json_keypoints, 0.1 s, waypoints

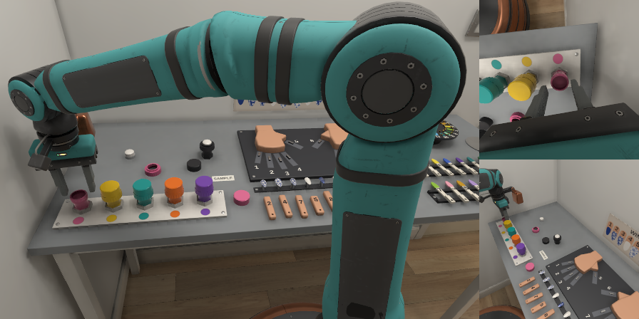R 251 609 67, 0 0 -100, -35 94 0, 45. Camera -226 234 527, 81 3 -59, 8 -100 5
{"arm": {"points": [250.7, 608.5, 186.6, 262.4, 578.2, 66.6, 239.6, 638.9, 66.6]}}

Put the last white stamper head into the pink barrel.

{"arm": {"points": [309.5, 601.9, 218.6, 320.5, 571.4, 98.6, 298.6, 632.4, 98.6]}}
